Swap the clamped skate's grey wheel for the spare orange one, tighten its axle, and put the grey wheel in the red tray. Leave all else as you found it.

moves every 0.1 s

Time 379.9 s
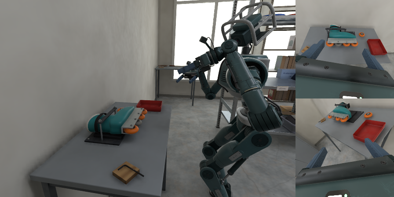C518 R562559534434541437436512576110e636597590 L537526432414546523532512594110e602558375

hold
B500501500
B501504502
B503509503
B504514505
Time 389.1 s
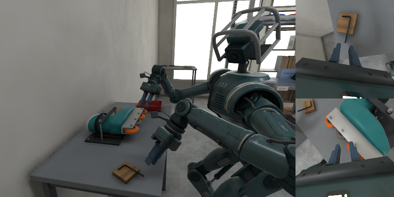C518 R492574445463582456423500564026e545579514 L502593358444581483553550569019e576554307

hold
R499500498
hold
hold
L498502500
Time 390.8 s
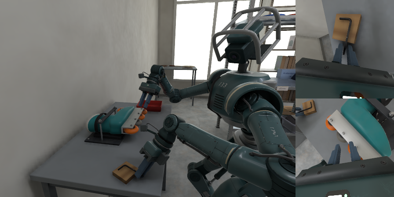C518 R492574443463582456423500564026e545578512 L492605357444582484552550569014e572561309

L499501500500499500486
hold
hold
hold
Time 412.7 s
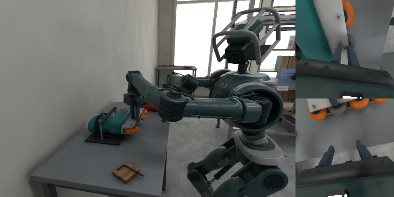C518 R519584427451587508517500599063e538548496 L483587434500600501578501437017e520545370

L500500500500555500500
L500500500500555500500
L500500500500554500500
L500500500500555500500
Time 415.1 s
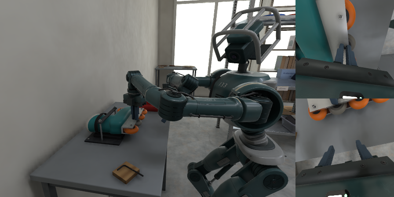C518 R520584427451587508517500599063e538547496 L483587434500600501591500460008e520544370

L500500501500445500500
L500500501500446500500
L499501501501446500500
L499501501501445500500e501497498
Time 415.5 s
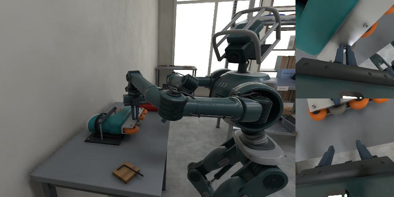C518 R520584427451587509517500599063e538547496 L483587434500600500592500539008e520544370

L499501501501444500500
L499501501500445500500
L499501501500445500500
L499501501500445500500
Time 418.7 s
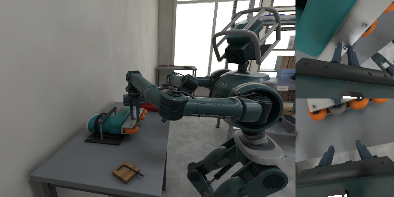C518 R519584427451587508517500599063e538548496 L483587434500600501599500515017e520544370

L500500500500555501500
L500500500499555500500
L500500500499555500500
L500500500500555500500
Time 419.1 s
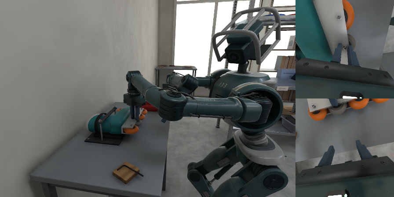C518 R519584427451587508517500599063e538548496 L483587434500600501578500437017e520544370

L500500500500555500500
L500500500500555500500
L500500500500555500500
L500500500500555500500
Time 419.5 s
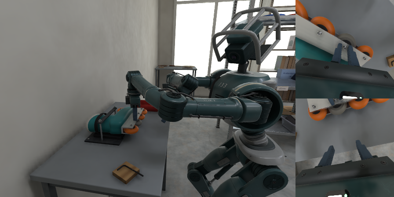C518 R519584427451587508517500599063e538548496 L483587434500600501506501400017e520545370

L500500500499555501500
L500500500499551501500
L500500500500532500500
hold
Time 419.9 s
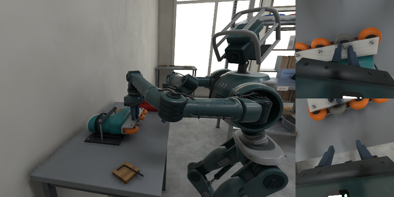C518 R519584427451587508517500599063e538548496 L483587434500600501442500419017e520545370

L500500500500502500500
L500500500500500500482
hold
hold
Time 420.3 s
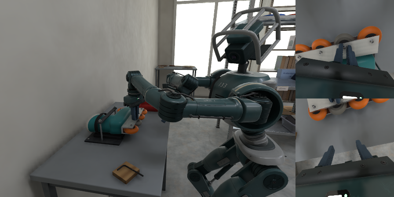C518 R519584427451587508517500599063e538548496 L483587434500600501440501420009e520545370

L500500500
L500500500500496500500
L500500500500477500500
L500500500500457500500
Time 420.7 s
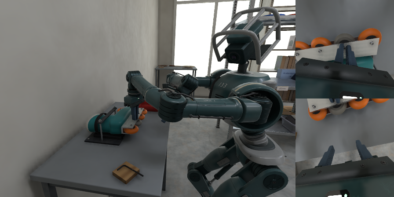C518 R519584427451587508517500599063e538548496 L483587434500600501453501412008e520545370

L500500500500447500500
L500500500500445500500
L500500500500445500500
L500500500501445500500e500497499
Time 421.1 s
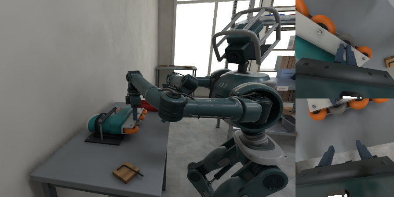C518 R519584427451587508517500599063e538548496 L483587434500600500532500405008e520545370

L500500501501445500500
L500500501501445500500
L500500501501445500500
L500500501501445500500
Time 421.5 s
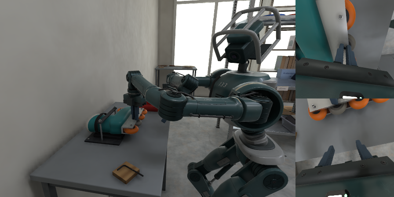C518 R520584427451587509517500599063e538547496 L483587434500600501591500459008e520544370

L500500501501445500500
L500500501501445500500
L499500501501445500500
L499500501501446500500
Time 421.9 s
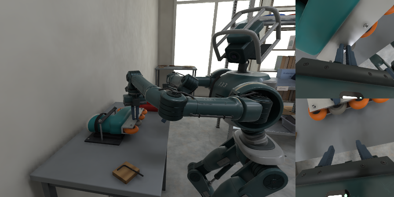C518 R520584427451587509517500599063e538547496 L483587434500600501592500540008e520544370

L499500501500445500500e501496500
L499500501500445500500
L499500501501445500500
L499500501501445500500
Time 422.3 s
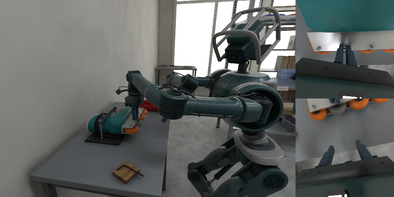C518 R520584427451587508517500599063e538548496 L483587434500600500532500595008e520543370

L499501501500445500500
L499501501500445500500
L499501500501445500500
L499501500501445500500
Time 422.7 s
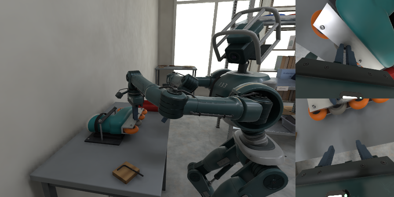C518 R520584427451587508517500599063e538547496 L483587434500600501452499588008e520542370

L499501500500445500500
L499501500500445500500
L499501500500445500500
L499501500500449500500
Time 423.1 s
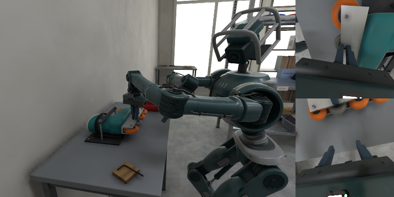C518 R520584427451587508517500599063e538548496 L483587434500600501403500524008e521542370

L499501500500468500500
L499501500500488500500
hold
hold
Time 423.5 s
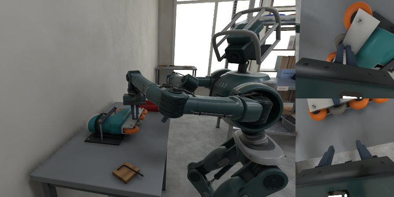C518 R520584427451587508517500599063e538548496 L483587434500600501400500495008e521542370

L500501500500524500510
L500501500500547500509
L500500500500555500500
L500499500500555501500
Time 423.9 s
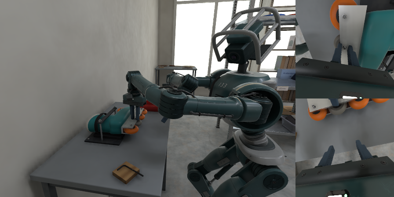C518 R519584427451587508517500599063e538548496 L483587434500600501412500548017e520542370

L500500500500555501500
L500500500500555500500
L500500500499555500500
L500500500499555500500
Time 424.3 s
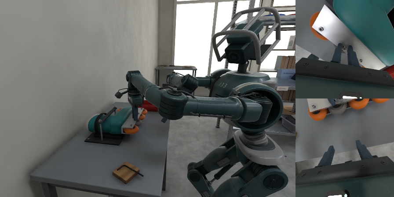C518 R519584427451587508517500599063e538547496 L483587434500600501476499597017e520543370

L500500500500555500500
L500500500500555500500
L500501500500555500500
L500500500500555500500
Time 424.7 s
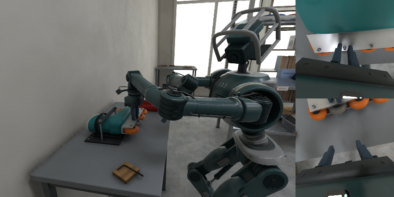C518 R519584427451587508517500599063e538547496 L483587434500600501556499583017e520544370

L500500500500555501500
L500500500500555501500
L500500500500555500500
L500500500499555500500
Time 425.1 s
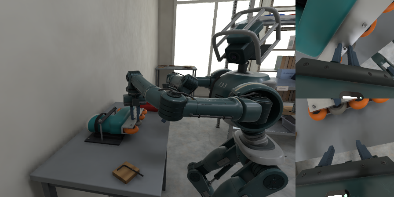C518 R519584427451587508517500599063e538548496 L483587434500600501599500515017e520544370

L500500500499555500500
L500500500500555500500
L500500500500555500500
L500500500500555500500
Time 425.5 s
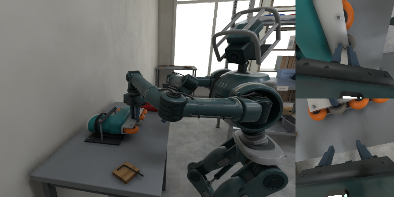C518 R519584427451587508517500599063e538548496 L483587434500600501578501437017e520545370

L500500500500555500500
L500500500500555500500
L500500500500555500500
L500500500500555500500
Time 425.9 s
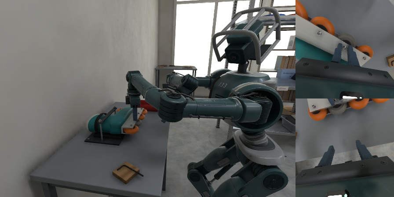C518 R519584427451587508517500599063e538548496 L483587434500600501506501400017e520545370

L500500500499555501500
L500500500499551501500
L500500500500532500500
hold
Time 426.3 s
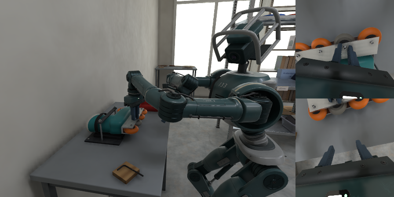C518 R519584427451587508517500599063e538548496 L483587434500600501441500419017e520545370

hold
L500500500500500500482
hold
hold
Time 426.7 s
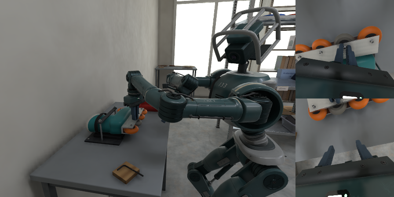C518 R519584427451587508517500599063e538548496 L483587434500600501440501420009e520545370

hold
L500500500500496500500
L500500500500477500500
L500500500500456500500e500497500
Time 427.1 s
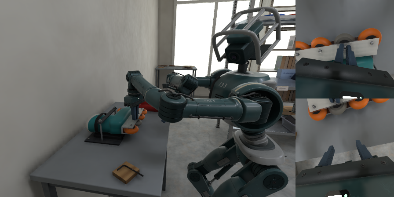C518 R519584427451587508517500599063e538548496 L483587434500600501453501412009e520545370

L500500500500447500500
L500500500500445500500
L500500500500445500500
L500500500501445500500
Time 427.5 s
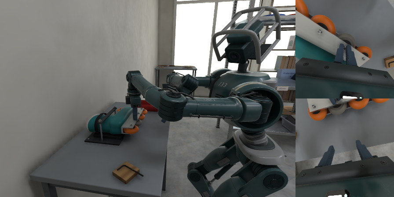C518 R520584427451587508517500599063e538547496 L483587434500600500532500405009e520544370

L500500501501445500500
L500500501501445500500
L500500501501445500500
L500500501501445500500e500497500
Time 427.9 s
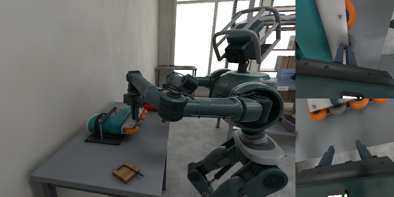C518 R520584427451587508517500599063e538547496 L483587434500600501591501460009e520544370

L500501501501445500500
L500501501501446500500
L499501501500446500500
L499501501500445500500
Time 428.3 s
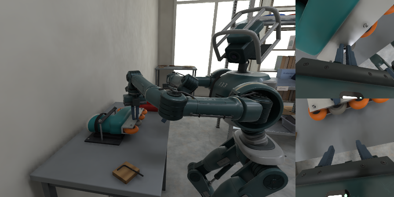C518 R520584427451587509517500599063e538547496 L483587434500600500592500540009e520543370

L499501501501445500500
L499501501501445500500
L499501501501445500500
L499501501500445500500
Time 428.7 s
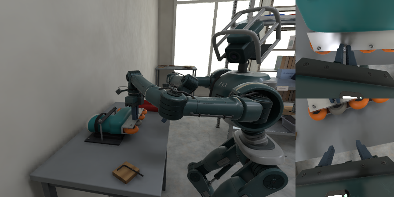C518 R520584427451587509517500599063e538547496 L483587434500600501533499594009e520543370

L499501501500445500500e501494500
L499501501501445500500
L499501500501445500500
L499501500500445500500
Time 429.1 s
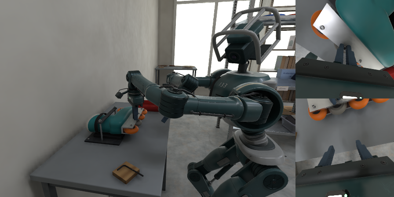C518 R520584427451587508517500599063e538547496 L483587434500600501453499588009e521542370

L499501500500444500500
L499501500500444500500
L499501500500445500500
L499501500500449500500
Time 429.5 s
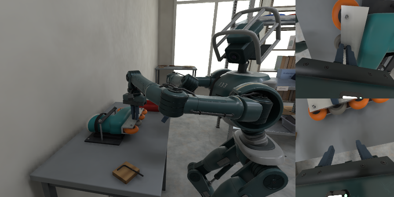C518 R520584427451587508517500599063e538547496 L483587434500600500403500524009e521541370

L499501500500468500500
hold
L499501500500498500500
hold
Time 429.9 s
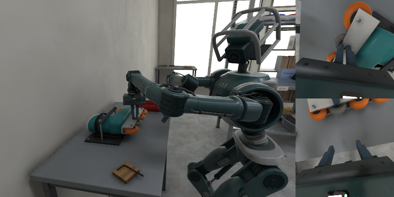C518 R520584427451587508517500599063e538547496 L483587434500600500400500495009e521541370

hold
L499501500500524500510
L499501500500547500508
L500501500500555500500
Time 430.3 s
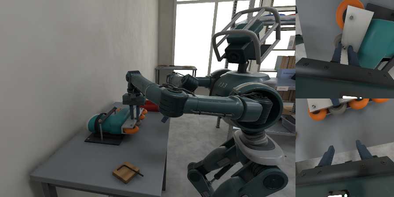C518 R519584427451587508517500599063e538547496 L482587434500600500404500529017e521541370

L501500500500555500500
L500500500500555501500
L500500500500555501500
L500500500500555500500
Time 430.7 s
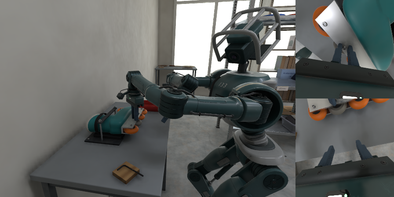C518 R519584427451587508517500599063e538547496 L483587435500600501457499590017e520542370

L500500500500555500500
L500500500500555500500
L500500500499555500500
L500500500499555501500
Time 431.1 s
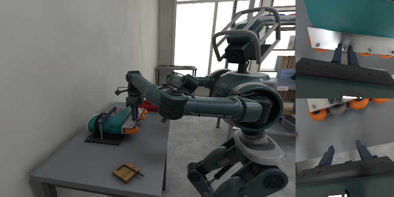C518 R519584427451587508517500599063e538547496 L483587434500600501537499593017e520543370

L500500500500555500500
L500500500500555500500
L500500500500555500500
L500500500500555500500
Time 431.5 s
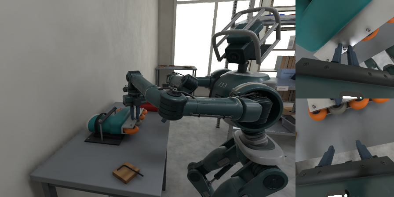C518 R519584427451587508517500599063e538547496 L483587435500600501594500535017e520544370

L500500500500554500500
L500500500500555500500
L500500500500555501500
L500500500500555501500
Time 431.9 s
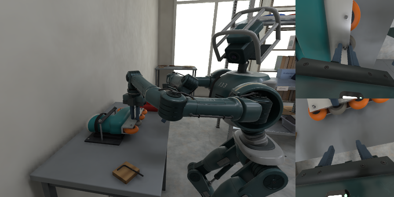C518 R519584427451587508517500599063e538547496 L483587435500600501589501454017e520544370

L500500500499555500500
L500500500499555500500
L500500500500555500500
L500500500500555500500
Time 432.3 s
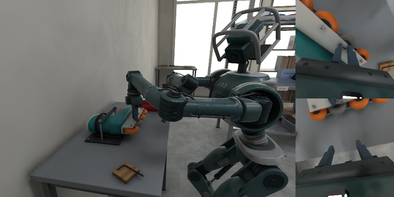C518 R519584427451587508517500599063e538547496 L483587434500600501527501404017e520545370

L500500500500551500500
L500500500500532500500
hold
hold
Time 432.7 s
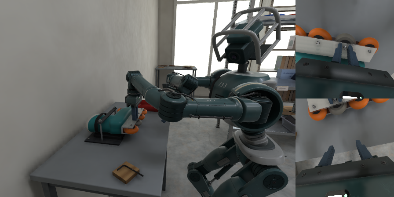C518 R519584427451587508517500599063e538547496 L483587434500600501478501402017e520545370

L500500500500500500483
hold
hold
hold
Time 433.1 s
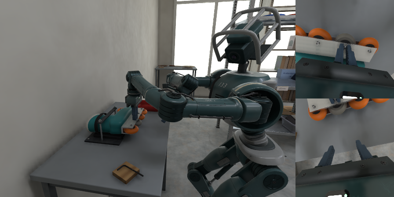C518 R519584427451587508517500599063e538547496 L483587434500600501478501403009e520545370

L500500500500496500500
L500500500500477500500
L500500500500456500500
L500500500500447500500
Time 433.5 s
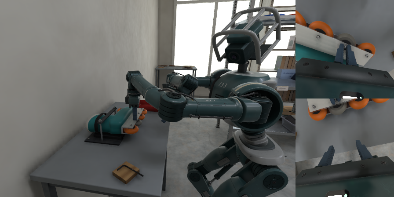C518 R519584427451587508517500599063e538547496 L483587434500600501512501401008e520545370

L500500500500446500500
L500500501500445500500
L500500501501445500500e500496500
L500500501501445500500
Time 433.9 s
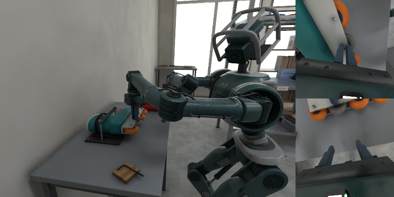C518 R520584427451587509517500599063e538547496 L483587434500600501581501441008e520544370

L500500501501445500500
L500500501500445500500
L500500501501445500500
L499500501501445500500
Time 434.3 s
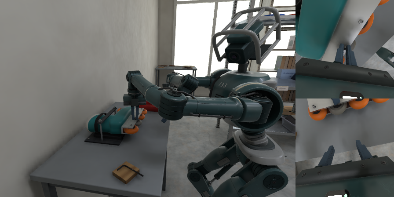C518 R520584427451587509517500599063e538547496 L483587434500600500598500520008e520543370

L499500501501445500500
L499500501500445500500
L499500501500445500500
L499500501501445500500
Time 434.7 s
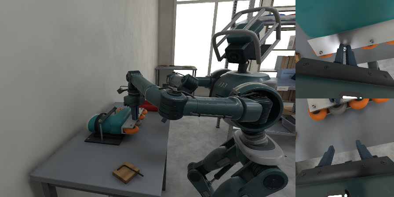C518 R520584427451587509517500599063e538547496 L483587434500600500551500586008e520543370

L499500501501445500500
L499500501500445500500
L499500501500445500500
L499501500500445500500
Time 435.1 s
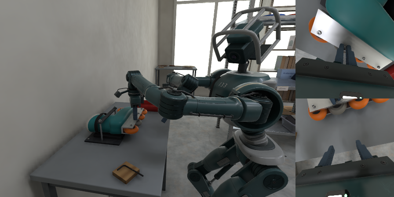C518 R520584427451587508517500599063e538547496 L483587434500600500471500596008e520543370

L499501500501445501500e501496497
L499500500500445500500
L499500500500445500500
L500500500500445500500
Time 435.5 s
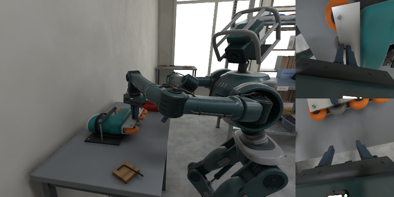C518 R520584427451587508517500599063e538547496 L483587434500600500410500543008e521541370

L500500500501449500500
L500500500500468500500
L500499500500489500500
L500498500
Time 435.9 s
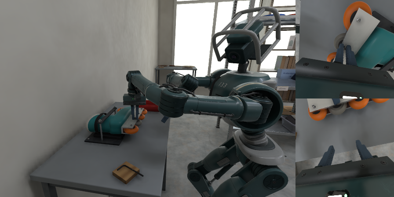C518 R519584427451587508517500599063e538547496 L483587435500600501400500496008e521541370

L500497500
L500497500500500500500
L500497500
L500498500
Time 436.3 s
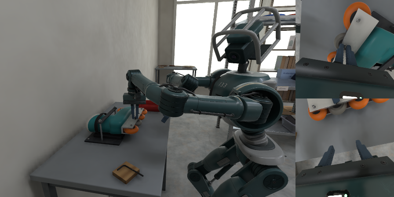C518 R519584427451587508517500599063e538547496 L483586434500600501400500496008e521540370

L500499500
hold
hold
R504496499 L500498500
R508492498e501487498 L500496500
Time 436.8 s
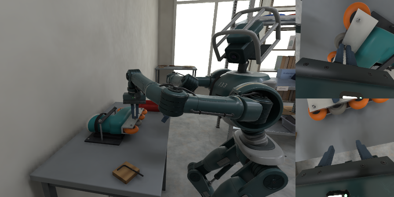C518 R520583427451587508517500599063e538547495 L483585434500600501400500496008e521540370

R514486497e502475498 L500492500
R517483497e504469497 L500489500
R510489498e504475500 L500486500
R498499501e503485503 L500484498
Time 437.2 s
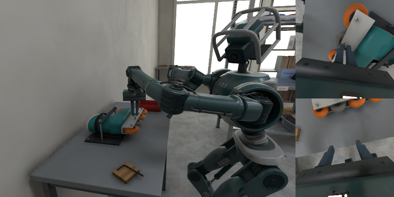C518 R526578426451586509516500599063e539536495 L483581434500600501400500496008e521538370

R480512504e503487508 L498482491
R466523506e502492510 L497481482
R459528507e499505509 L495484471
R460528507e497514507 L493489462e508491474
